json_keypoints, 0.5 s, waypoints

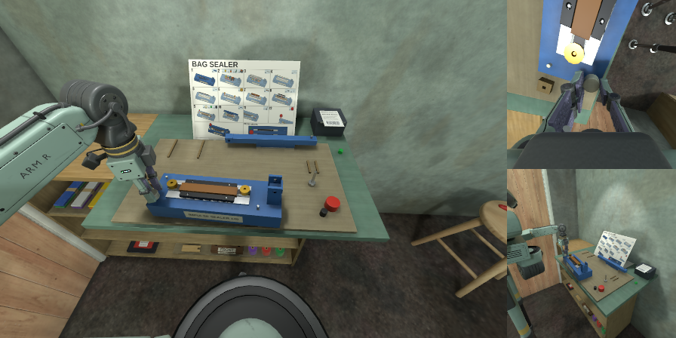R 553 252 109, 0 0 -100, -98 -21 0, 25. Base. Camera 236 -3 519, 69 -2 -73, -4 -100 0
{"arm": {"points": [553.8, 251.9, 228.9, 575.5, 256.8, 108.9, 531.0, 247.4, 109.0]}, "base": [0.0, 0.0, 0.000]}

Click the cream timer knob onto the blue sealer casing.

{"arm": {"points": [553.4, 252.0, 222.9, 570.4, 255.7, 102.9, 536.1, 248.6, 103.0]}, "base": [0.2, -0.1, 0.000]}
